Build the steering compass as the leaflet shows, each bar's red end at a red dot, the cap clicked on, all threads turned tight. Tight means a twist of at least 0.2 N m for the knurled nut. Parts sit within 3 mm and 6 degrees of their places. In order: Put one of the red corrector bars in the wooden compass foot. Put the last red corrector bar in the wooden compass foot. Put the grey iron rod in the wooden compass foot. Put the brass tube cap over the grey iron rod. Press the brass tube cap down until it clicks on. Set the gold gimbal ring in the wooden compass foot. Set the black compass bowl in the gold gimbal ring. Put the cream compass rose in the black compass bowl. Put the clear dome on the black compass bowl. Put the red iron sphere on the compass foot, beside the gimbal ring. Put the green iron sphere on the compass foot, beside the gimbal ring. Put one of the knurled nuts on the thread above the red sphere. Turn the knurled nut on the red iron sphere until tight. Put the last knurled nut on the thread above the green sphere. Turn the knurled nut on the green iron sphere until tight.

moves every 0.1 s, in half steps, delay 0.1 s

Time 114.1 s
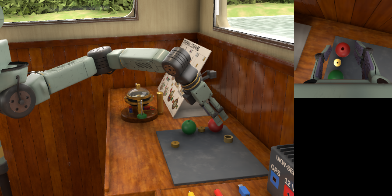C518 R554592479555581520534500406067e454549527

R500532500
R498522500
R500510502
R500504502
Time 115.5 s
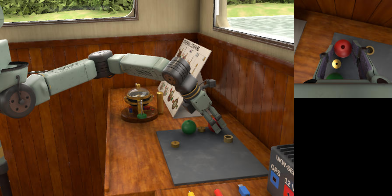C518 R554599479555581520534500406050e454553528

hold
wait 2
R500492498
R500482500
R500454500
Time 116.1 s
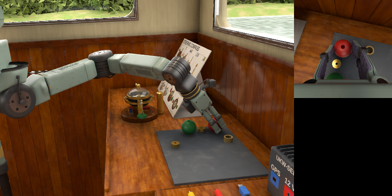C518 R554598479555581520534500406050e454553528

R496430504500498498500
R485412517500492498500
R469412534500486500500
R451430554500476500500
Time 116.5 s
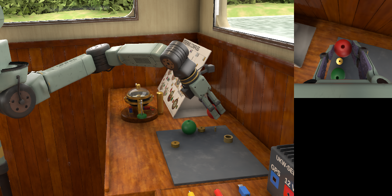C518 R552584482555581522538500407049e452547528

R438454569500468500500
R431474580500464500500
R429484584500462500500
R426488586500460500500
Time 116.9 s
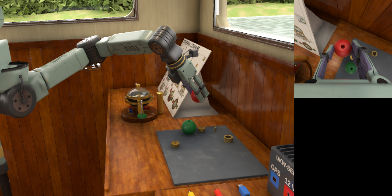C518 R539575496548581533557500418049e443540533

R427488584500462502500e449494532
R425490584500462502500
R425490584500462500500
R424488586502460500500
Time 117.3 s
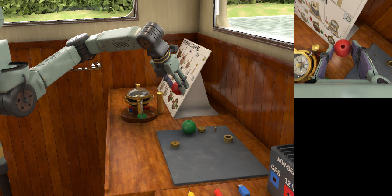C518 R526573511539581543575499433049e432538540

R424488586502460502500
R427490584500462502500
R427490584500462500500
R425488584500462500500e435476513
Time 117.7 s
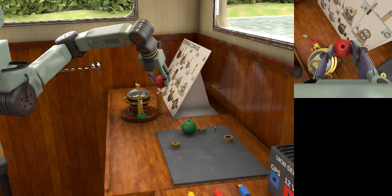C518 R508571530524581553591500459049e420536545

R425488584500462500500e431462504
R425488582500462500500
R427488580500462500500
R438496567502468502500
